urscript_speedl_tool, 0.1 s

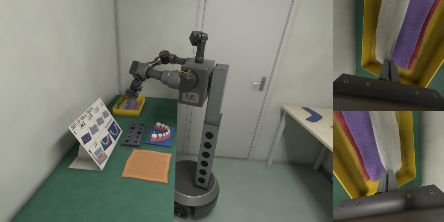R -291 698 1793, -39 92 3, -92 -39 7, 4. L -304 698 1608, -39 92 3, 92 39 -7, 4. Base. Camera 1588, 2 43 90, 100 -6 0

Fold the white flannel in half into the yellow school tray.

speedl(in_tool([-0.003, -0.083, 0.018, 0.00, 0.00, 0.00]), a=5) # right
rq_move(251) # right
speedl(in_tool([0.002, 0.079, 0.020, -0.04, -0.04, -0.02]), a=5) # left
rq_move(250) # left
set_base([0.000, 0.000, 0.00])
